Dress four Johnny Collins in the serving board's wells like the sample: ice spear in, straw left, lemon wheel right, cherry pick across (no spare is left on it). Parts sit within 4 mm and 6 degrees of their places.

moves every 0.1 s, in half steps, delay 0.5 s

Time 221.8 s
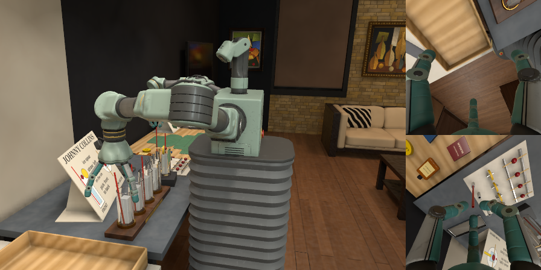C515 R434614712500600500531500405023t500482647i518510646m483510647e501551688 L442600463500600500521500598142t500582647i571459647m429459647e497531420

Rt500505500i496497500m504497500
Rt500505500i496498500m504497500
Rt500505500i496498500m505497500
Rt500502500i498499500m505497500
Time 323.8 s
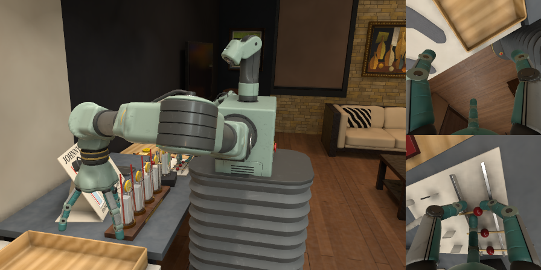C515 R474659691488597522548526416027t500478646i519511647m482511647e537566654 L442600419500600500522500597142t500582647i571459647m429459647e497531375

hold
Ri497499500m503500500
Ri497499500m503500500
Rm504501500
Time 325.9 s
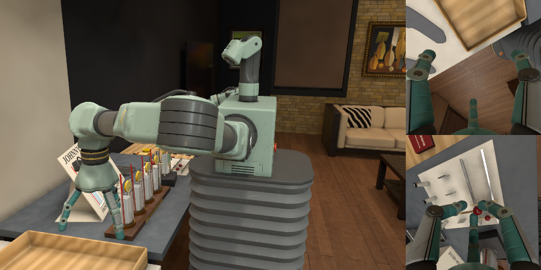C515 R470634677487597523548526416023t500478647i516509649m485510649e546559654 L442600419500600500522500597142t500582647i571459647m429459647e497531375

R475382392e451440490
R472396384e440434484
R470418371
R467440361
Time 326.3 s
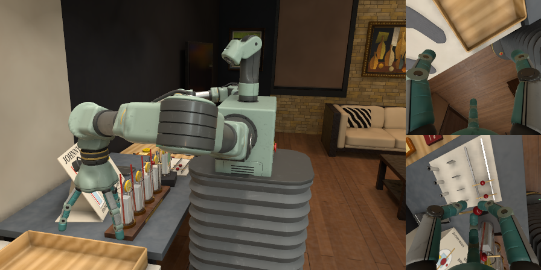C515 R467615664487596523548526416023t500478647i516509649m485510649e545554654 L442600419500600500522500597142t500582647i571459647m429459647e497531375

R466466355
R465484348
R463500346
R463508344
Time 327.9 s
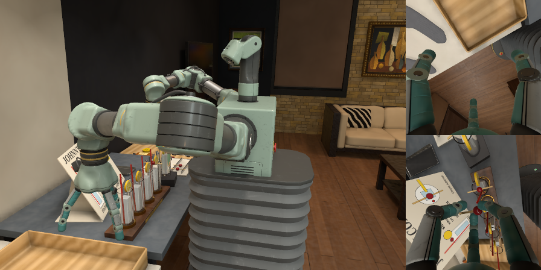C515 R445597580487596523548526416023t500478647i516509649m485510649e486535625 L442600418500600500522500597142t500582647i571459647m429459647e497531375

hold
hold
hold
hold
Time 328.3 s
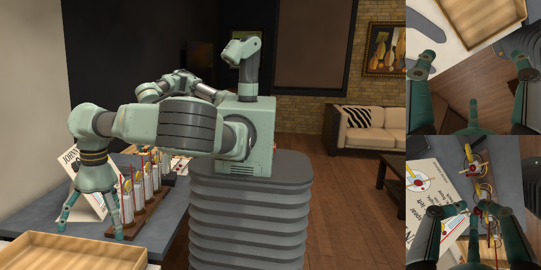C515 R442603569488597523548526416023t500478647i516509649m485510649e479539619 L442600418500600500522500597142t500582647i571459647m429459647e497531375

hold
hold
hold
hold
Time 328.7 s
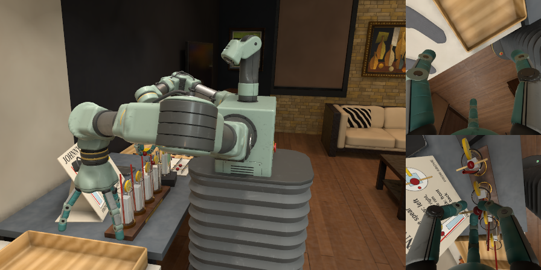C515 R442605568487597523548526416023t500478647i516509649m485510649e478540618 L442600419500600500522500597142t500582647i571459647m429459647e497531375

hold
R503498504
R503498506
hold
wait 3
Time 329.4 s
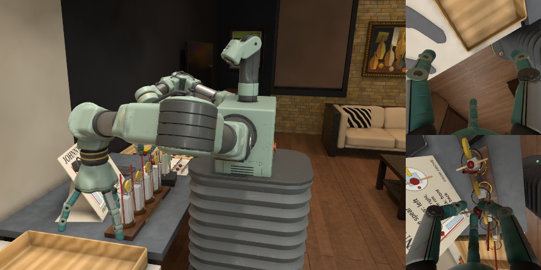C515 R442605568487597523548526416023t500478647i516509649m485510649e478540618 L442600418500600500522500597142t500582647i571459647m429459647e497531375

R500502502
R498506504500502500500
R496522503
R496536503500504500500
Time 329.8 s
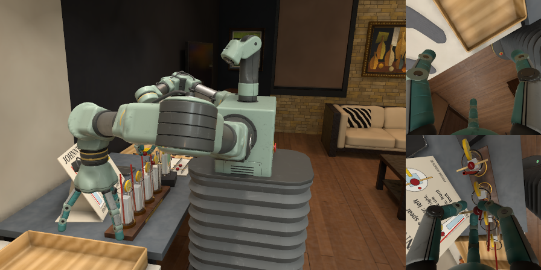C515 R442605569487597523548526416023t500478647i516509649m485510649e479540619 L442600418500600500522500597142t500582647i571459647m429459647e497531375

R498552502
R500562500
R504564499
R506558499
R506548501
R504540501500500502500
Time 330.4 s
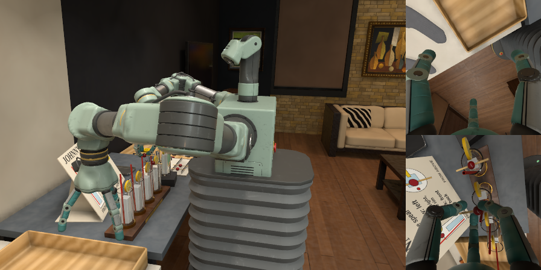C515 R441608569488597523547526415023t500478647i516509649m485510649e477543619 L442600418500600500522500597142t500582647i571459647m429459647e497531375

R504530501
R504522501
hold
hold
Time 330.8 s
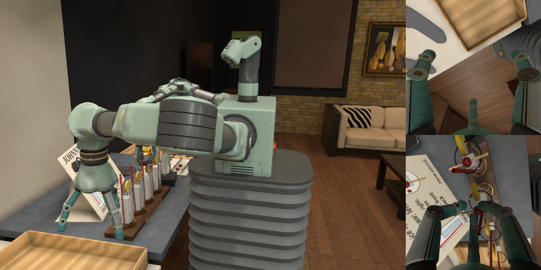C515 R441618569488597523546526415023t500478647i516509649m485510649e476549619 L442600418500600500522500597142t500582647i571459647m429459647e497531375

hold
hold
Ri498500499m502500499
Ri499500500m501500500
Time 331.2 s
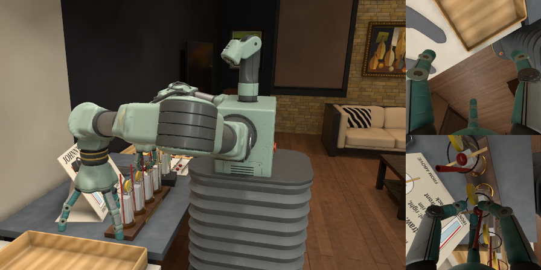C515 R441623569487596523546526415023t500478647i516509649m485510649e475552619 L442600418500600500522500597142t500582647i571459647m429459647e497531375

Rt500499500i501500500m499500500
R502496502t500497500i502501500m498501500
R502490502t500496500i503502500m497502500
R502480502t500499500
R504460502t500502500i504503499m496502499
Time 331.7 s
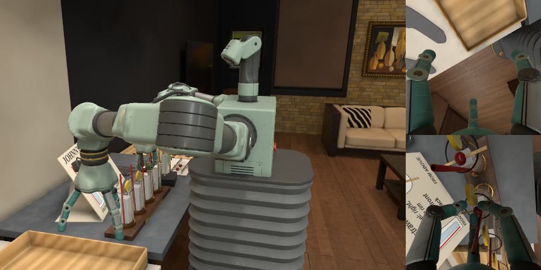C515 R441623568487596523546526415024t500478647i516509649m485510649e475552619 L442600418500600500522500597142t500582647i571459647m429459647e497531375

R504440502t500504500i502501498
R504416502i500500498m499500498
R503398504t500501500
R508390519
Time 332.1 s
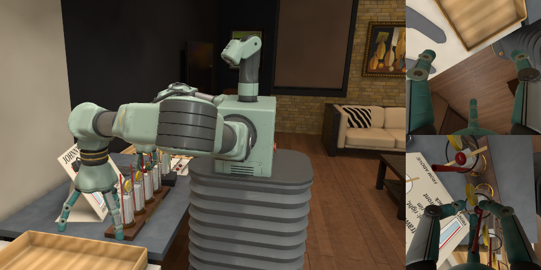C515 R441622569487596523546526415030t500475647i519511649m482511649e476552619 L442600418500600500522500597142t500582647i571459647m429459647e497531375

R513396542m500499500
R523418575
R531442607
R538462630
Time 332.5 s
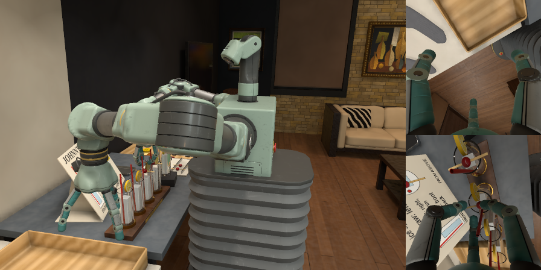C515 R441612569487596523546526415029t500478647i520511647m481512647e477545619 L442600418500600500522500597142t500582647i571459647m429459647e497531375

R542474642
R544480649
R546484649
R543482651500498500500
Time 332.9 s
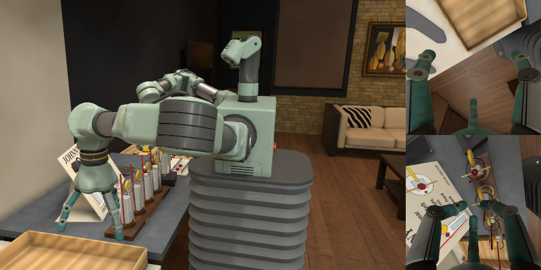C515 R443599577487596523546526415029t500478647i520511647m481511647e485536625 L442600418500600500522500597142t500582647i571459647m429459647e497531375

R543484651
R543484651
R545488651
R545492651e604520535
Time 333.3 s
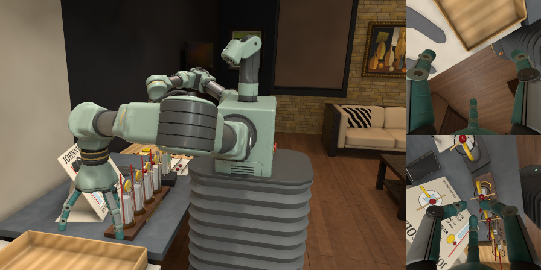C515 R449596598487597523546526415029t500478647i520511647m481511647e503536638 L442600419500600500522500597142t500582647i571459647m429459647e497531375

R544498649
R542512646
R541530640
R538556630502498498500
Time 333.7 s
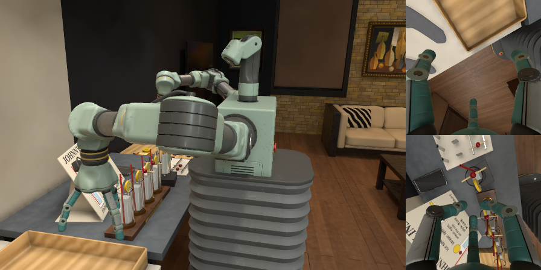C515 R455593621487597522547526415029t500478647i520511647m481511647e521539647 L442600419500600500522500597142t500582647i571459647m429459647e497531375

R536580615
R532602599
R527618586
R525628574
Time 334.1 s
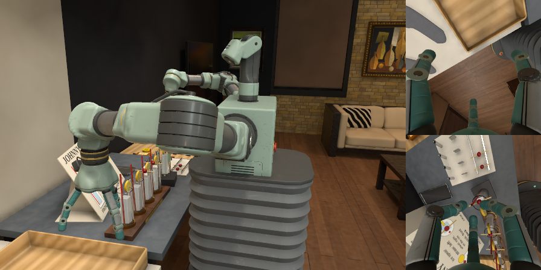C515 R461595643487597522547525415029t500478647i520511647m481511647e536544652 L442600419500600500522500597142t500582647i571459647m429459647e497531375

R522634567
R522636563
R520638561
R521634559
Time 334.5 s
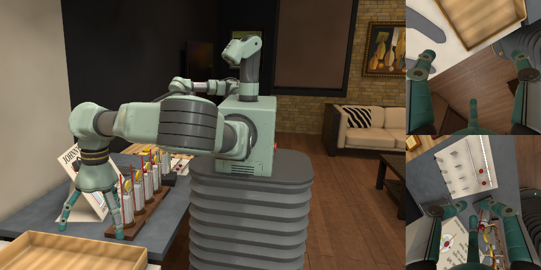C515 R466608659488597522548525416029t500478647i520511647m481511647e543552654 L442600419500600500522500597142t500582647i571459647m429459647e497531375

R519626555e482526502
R517602544e480520501
R512576532e480512499
R508544519
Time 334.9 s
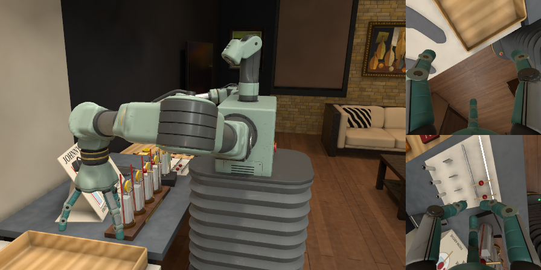C515 R469629669488597522548525416029t500478647i520511647m481511647e545559654 L442600419500600500522500597142t500582647i571459647m429459647e497531375

R505520509
hold
hold
hold
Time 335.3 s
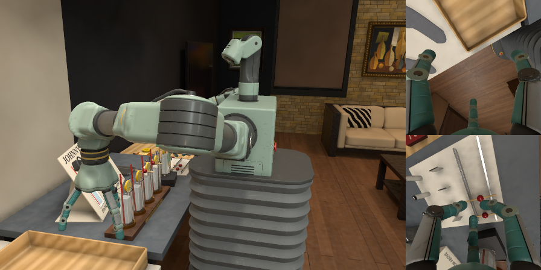C515 R471646676488597522548525416029t500478647i520511647m481511647e543562654 L442600419500600500522500597142t500582647i571459647m429459647e497531375

hold
hold
hold
hold
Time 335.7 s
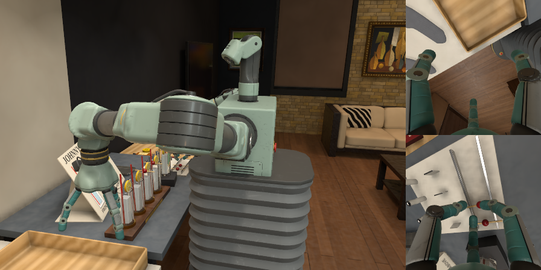C515 R471649678488597523548526416029t500478647i520511647m481511647e542563654 L442600419500600500522500597142t500582647i571459647m429459647e497531375

hold
hold
R501496496
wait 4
R502502498
R501508496
R501522496500500502500
R499532496
R499540496
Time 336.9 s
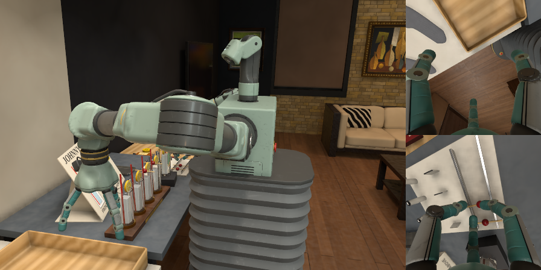C515 R471649677488597523548526416029t500478647i520511647m481511647e542563654 L442600419500600500522500597142t500582647i571459647m429459647e497531375

R500544498
R500536498
R502528498
hold
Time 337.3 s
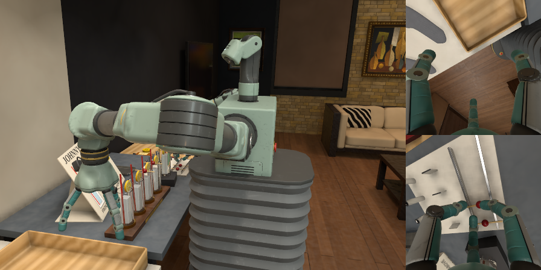C515 R471652677487597523548526416029t500478647i520511647m481511647e541563654 L442600419500600500522500597142t500582647i571459647m429459647e497531375

R502506498
hold
hold
hold
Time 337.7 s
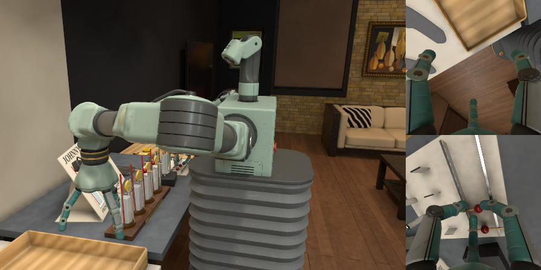C515 R471658677487597523548526416029t500478647i520511647m481511647e539565654 L442600419500600500522500597142t500582647i571459647m429459647e497531375

Ri499499500m501500500
Ri497499500m503499500
hold
Ri497499500
Ri498498500m502498500
Ri498498500m502498500
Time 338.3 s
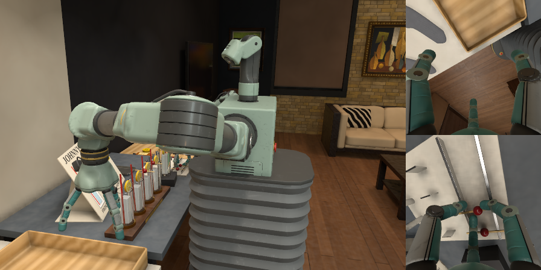C515 R471659677487597523547526416028t500478647i519511647m481511647e538566654 L442600419500600500522500597142t500582647i571459647m429459647e497531375

Ri498498500
Ri497499500m503499500
hold
Ri497500500m504500500
Ri496501500m504501500
hold
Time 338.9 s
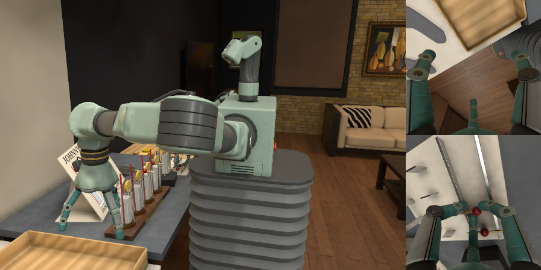C515 R471659677487597523547526416023t500478647i516509647m484509647e538566654 L442600419500600500522500597142t500582647i571459647m429459647e497531375

Rm505501500
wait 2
R502492500
R502480498
R501454492
R498424484
R493394473
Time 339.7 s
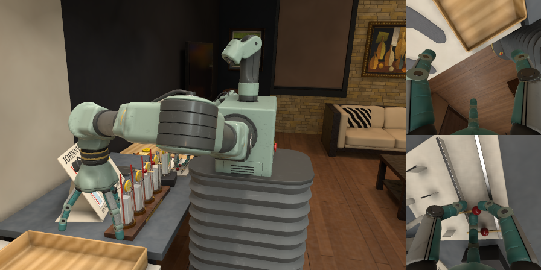C515 R471659677487597523547526416023t500478647i516509648m485509649e538566654 L442600419500600500522500597142t500582647i571459647m429459647e497531375

R493374463
R490360454
R488354450
R489352446e504464499
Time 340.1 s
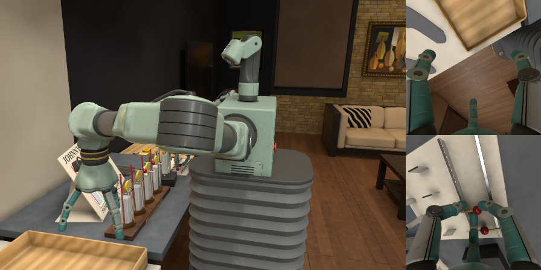C515 R471656676487597522547526416023t500478647i516510649m485510649e540564654 L442600419500600500522500597142t500582647i571459647m429459647e497531375

R487352444e496458498
R488354438e488454497
R486358432
R484366421
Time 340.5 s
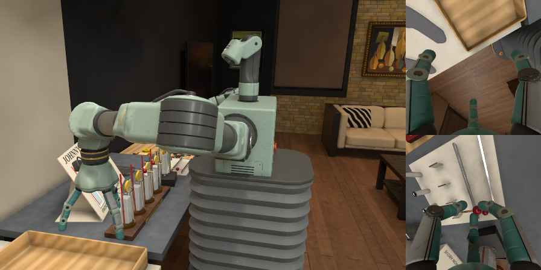C515 R469638671487596523547526416023t500478647i516510649m485510649e545560654 L442600419500600500522500597142t500582647i571459647m429459647e497531375

R479376409
R475394394
R473412380
R470436369
